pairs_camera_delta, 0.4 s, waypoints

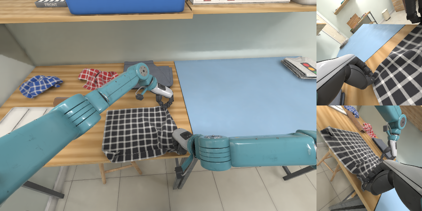R 77 164 534, 0 65 76, -36 -70 61, 0, tips 16 41 123, 21 56 125, 5 57 125. L 30 2 699, 2 65 76, -100 9 -5, 0, tips 15 -43 122, 20 -56 124, 4 -55 124. Base. Head 9 49. Camera 1331, 0 -66 -75

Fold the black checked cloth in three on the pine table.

R: position x=+18 y=-51 z=-39 rotation rx=+2.0 ry=-2.2 rz=-4.0 grip=-1 thumb thumb_x=+0 thumb_y=+4 thumb_z=-1 index index_x=+0 index_y=-4 index_z=-1 middle middle_x=+0 middle_y=-2 middle_z=-1 | L: position x=-15 y=-40 z=-51 rotation rx=+1.9 ry=-4.3 rz=-6.7 thumb thumb_x=+3 thumb_y=-12 thumb_z=-5 index index_x=+0 index_y=+11 index_z=-4 middle middle_x=+0 middle_y=+3 middle_z=-1 | base forward=+0 left=+0 turn_left=+0.0
